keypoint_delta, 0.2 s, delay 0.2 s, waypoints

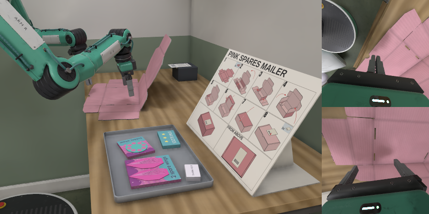R -137 358 1149, 10 99 13, -29 -10 95, 110. L -336 376 1293, 18 98 -1, 83 -15 54, 3. Base. Camera 436, 0 36 93, 100 0 0

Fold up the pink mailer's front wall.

R490547568469490470525514472 L499514494457507491458501513 B500499500
